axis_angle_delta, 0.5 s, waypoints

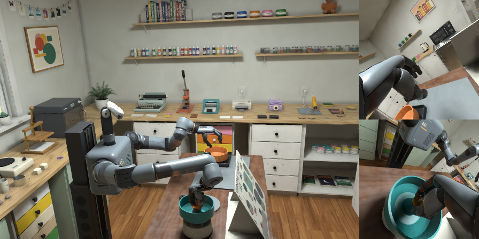R 551 -289 137, 0 0 -100, -62 78 0, 25, tips 17 24 124, 25 66 125, 6 65 125, -13 40 66. L 618 184 244, 44 10 -89, -87 -20 -45, 44, tips 16 -17 123, 26 -77 125, 6 -77 125, -15 -77 121. Base. Camera 688 -1488 943, -15 94 -31, 99 15 -5

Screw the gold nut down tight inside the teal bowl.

right position: 0.2 -0.1 0.0; rotation: 0.00 0.00 -1.00 33.4; gripper: 0.9; thumb: 0.1 1.4 -0.3; index: -0.1 -0.9 -0.2; middle: 0.0 -0.5 -0.2; ring: 0.0 0.0 -0.6
left position: 0.0 0.0 0.0; gripper: 4.4; thumb: 0.0 0.0 0.0; index: 0.0 0.0 0.1; ring: 0.0 0.0 0.0
base: 0.0 0.0 0.0
